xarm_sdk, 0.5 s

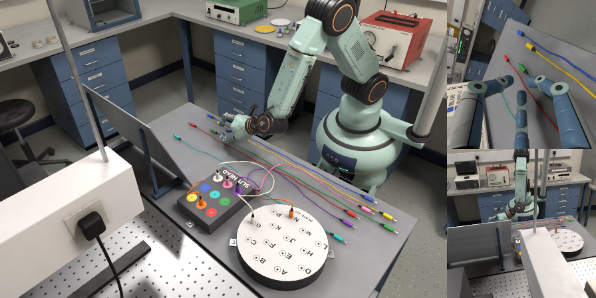R 349 -323 48, 0 -86 -51, 0 51 -86, 22, tips 0 -23 147, 15 9 146, -15 9 146. Base. Camera 1043 399 766, -53 -57 -63, -70 71 -4
arm.set_servo_cartesian([349.5, -323.2, 47.9, -120.6, -0.2, -179.8])
arm.set_gripper_position(133)
arm.move_thumb(0.0, -23.2, 146.7)
arm.move_index(14.7, 8.5, 146.2)
arm.move_middle(-14.7, 8.7, 146.4)
base.move(0.0, 0.0, 0.0)

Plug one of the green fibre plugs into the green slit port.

arm.set_servo_cartesian([347.9, -336.8, 40.5, -120.6, -0.5, -179.3])
arm.move_index(15.2, 9.0, 146.2)
arm.move_middle(-15.0, 9.3, 146.4)
base.move(0.1, 0.0, 0.0)
